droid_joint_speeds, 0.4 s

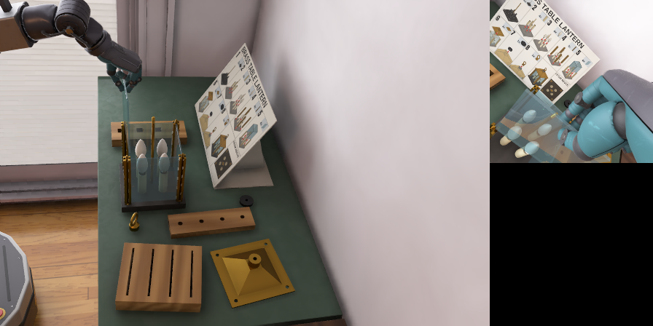R joints 22 107 64 12 -72 -19, 641 -190 1160, 0 -1 -100, 100 -6 0, 0, tips 15 39 122, 24 55 121, 6 53 123, -8 28 65, -17 31 56. Torso joints 697. Base. Camera 410 -1237 1906, 38 64 -67, 91 -39 15

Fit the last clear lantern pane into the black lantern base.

[-0.02, -0.02, -0.017, -0.08, 0.05, 0.14, 1.00, 0.000, 0.000, 0.000, 0.000, 0.000, 0.000, 0.000, 0.000, 0.000, 0.000, 0.000, 0.000, 0.000, 0.000, 0.000, 0.000, 0.000, 0.000, 0.000]
